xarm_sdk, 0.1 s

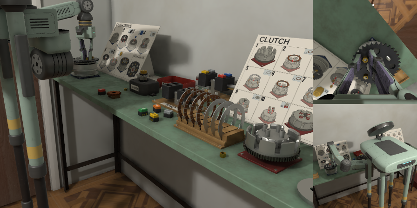R 527 395 111, -1 0 -100, -68 73 0, 20. Base. Camera -90 -1032 356, 57 76 -31, 81 -59 1
arm.set_servo_cartesian([527.2, 395.2, 111.2, 179.9, -0.3, -136.9])
arm.set_gripper_position(139)
base.move(0.0, 0.0, 0.0)

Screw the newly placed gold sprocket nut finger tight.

arm.set_servo_cartesian([529.2, 396.1, 111.0, 179.9, -0.3, -106.5])
